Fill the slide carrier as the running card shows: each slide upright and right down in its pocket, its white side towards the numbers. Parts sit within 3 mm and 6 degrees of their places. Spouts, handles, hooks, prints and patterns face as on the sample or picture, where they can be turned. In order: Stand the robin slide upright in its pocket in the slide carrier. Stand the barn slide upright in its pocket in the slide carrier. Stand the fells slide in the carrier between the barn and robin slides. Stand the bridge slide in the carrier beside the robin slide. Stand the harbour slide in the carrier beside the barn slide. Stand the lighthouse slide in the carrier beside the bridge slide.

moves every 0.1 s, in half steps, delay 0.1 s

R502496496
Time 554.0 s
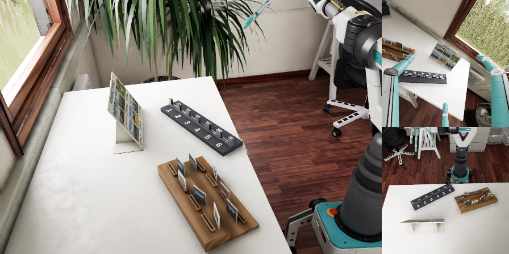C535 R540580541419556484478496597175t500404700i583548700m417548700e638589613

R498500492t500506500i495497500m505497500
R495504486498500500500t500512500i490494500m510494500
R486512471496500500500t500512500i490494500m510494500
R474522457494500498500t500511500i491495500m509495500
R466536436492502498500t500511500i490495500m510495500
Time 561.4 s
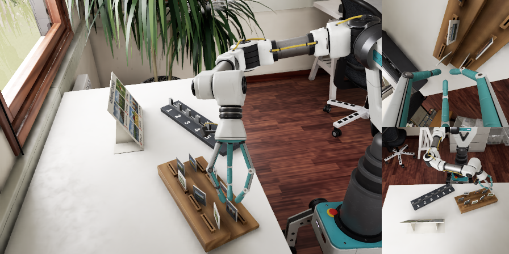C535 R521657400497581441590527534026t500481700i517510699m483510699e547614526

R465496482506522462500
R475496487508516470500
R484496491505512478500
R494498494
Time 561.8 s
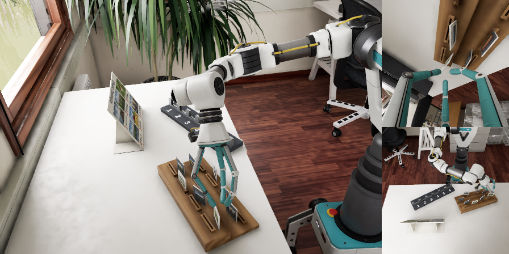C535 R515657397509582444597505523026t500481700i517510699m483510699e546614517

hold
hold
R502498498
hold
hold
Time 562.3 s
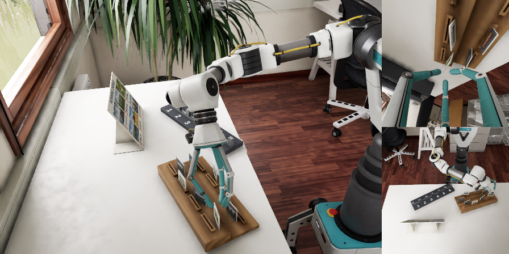C535 R514657397512582444598500520026t500481700i517510699m483510699e546614515

R498504498502500502500
R496510500
R496522500
R498530500
R500534498
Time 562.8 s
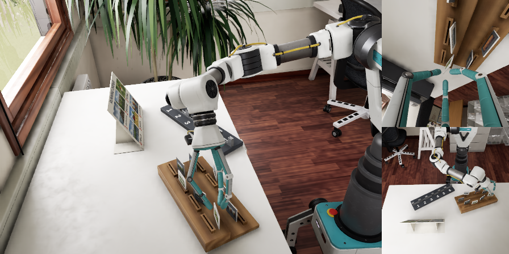C535 R513660397511583445598500520026t500481700i517510699m483510699e546615514

R502532498
R502524498
R502518498
hold
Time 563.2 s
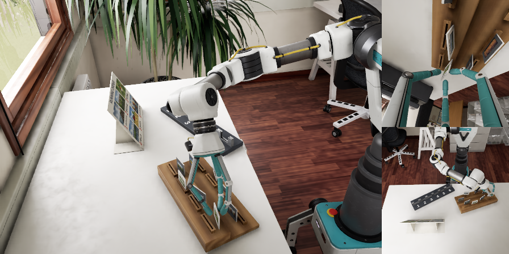C535 R513665397511583445598500520026t500481700i517510699m483510699e547617514

R502504498
hold
hold
Rt500506500i496497500m504497500
hold
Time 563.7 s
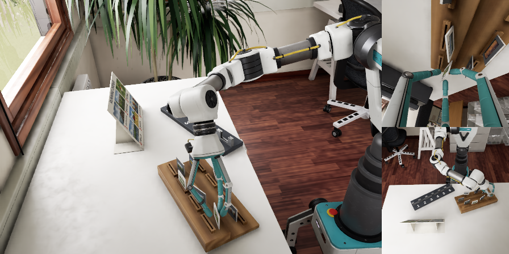C535 R513666397511583445598500520026t500481700i517510699m483510699e547618514

Rt500506500i496497500m504497500
Rt500506500i495498500m505498500
Rt500506500i496498500m504498500
Rt500506500i495498500m505498500
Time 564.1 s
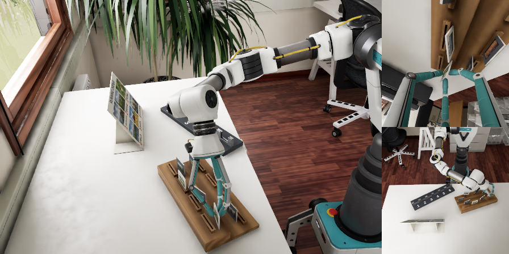C535 R513666397511583445598500520014t500488700i512507700m488507700e547618514

Rt500506500i496497500m504497500
Rt500501499i495497500m505497500
Ri500500499m505496500
Rm506496499
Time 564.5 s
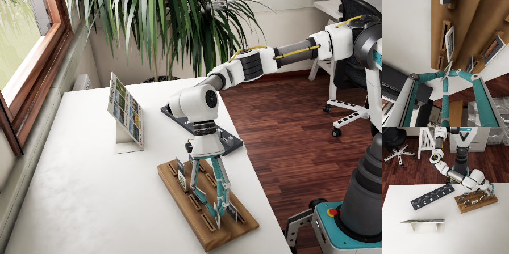C535 R513666397511583445598500520005t500492700i508505700m492505700e547618514

Rt500507498i495497498m504497498
Rt500512496i488493496m508495495
Rt500516495i484490494m513491493
Rt500515495i486489494m514489493
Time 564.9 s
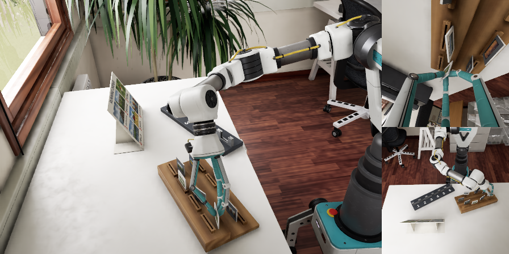C535 R513666397511583445598500520002t500493699i506505699m495505700e547618514

Rt500514495
Rt500513495
Ri488489494
hold
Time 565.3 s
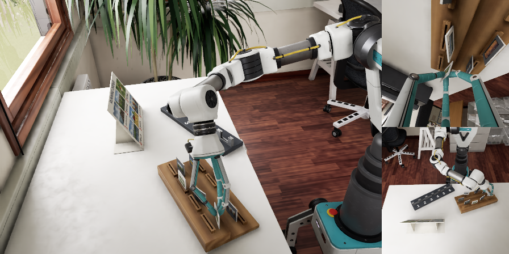C535 R513666397511583445598500520000t500494699i505505699m495504699e547618514

Ri488488493m513488493
hold
R502496500
R502490508502498500500
R499482518502496500500
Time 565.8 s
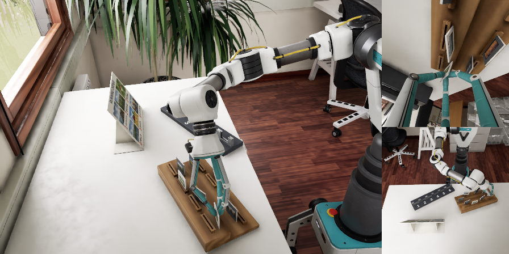C535 R513666397511583445598500520000t500493700i505504699m495504699e547618514

R496466540502494500500m512488493
R493456562502490502500
R489454590504488502500
R488462609504486502500
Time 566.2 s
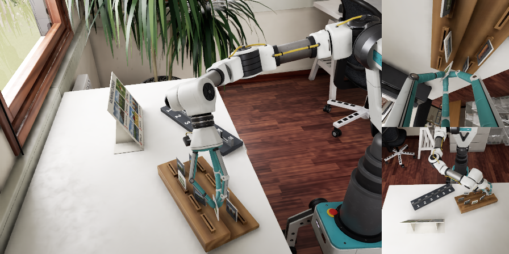C535 R512662402512583446597500523000t500493700i505504699m495504699e547615518

R485476623504486500500i489488494m511488494
R485488629504486500500
R485494631504486500500
R485498631506486502500
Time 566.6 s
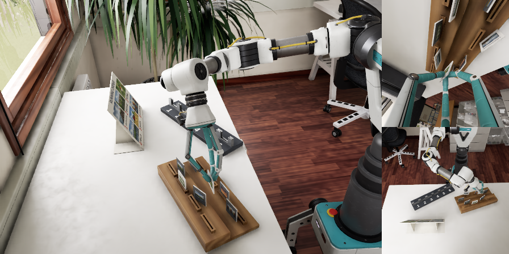C535 R510657422515584448595501530000t500493700i505504699m495503699e547613532

R485498633506486502500
R483498631506486502500
R483496631504486502500
R483496631504486500500
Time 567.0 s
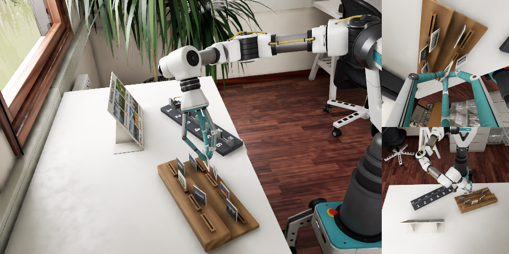C535 R507657444518586452593501538000t500493700i505504699m495503699e551613545

R485496633504486500500
R485498633506486502500i490487494m510487494
R485498631504486502500
R485498631504486502500
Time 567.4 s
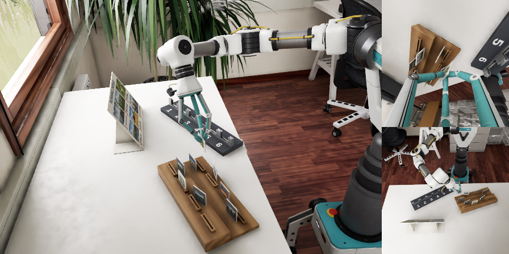C535 R504657467521587455589501545000t500493700i505504699m495503699e555612557

R485496631504486502500
R485496631506486502500
R485496631506486502500
R485498631506486502500
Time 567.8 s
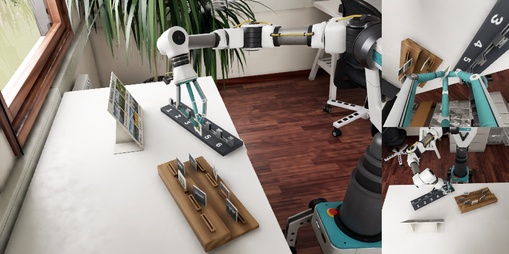C535 R501657489523588459586502552000t500492700i505503699m495503699e559610566

R485500629504486502500
R487502625504486504500
R488506609504486504500i491488495m509488495
R491508592504488504500
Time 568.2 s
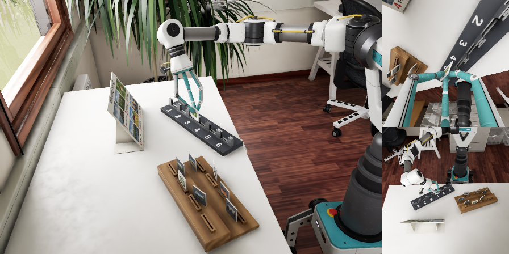C535 R499657512525589463581501558000t500492700i505503699m495503699e562607571

R494508566504490502500
R496506544
R499502522502496500500
R502500508502498500500
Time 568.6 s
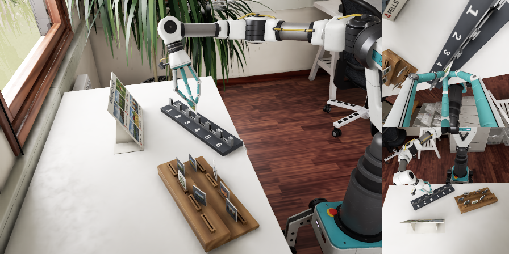C535 R497659526526590466577502563000t500492700i505503699m495503699e564606574

R502498500
hold
hold
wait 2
R502496496
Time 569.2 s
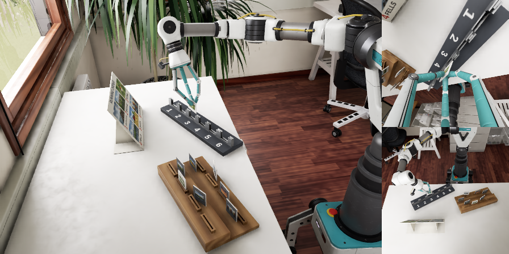C535 R497659527526590466577501564000t500492700i505503699m495503699e564606573

hold
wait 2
R504496498500500502500
R506500502498500504500
R508504504496500506500
